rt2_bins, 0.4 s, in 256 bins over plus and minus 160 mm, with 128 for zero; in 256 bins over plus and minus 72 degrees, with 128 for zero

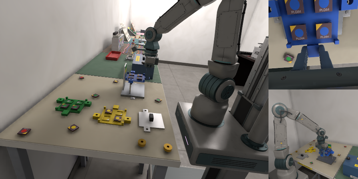R 355 -164 94, 0 0 -100, 0 -100 0, 23. Camera 402 645 393, 2 -90 -43, -99 -7 10

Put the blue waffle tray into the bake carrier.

0 128 128 120 128 128 128 224
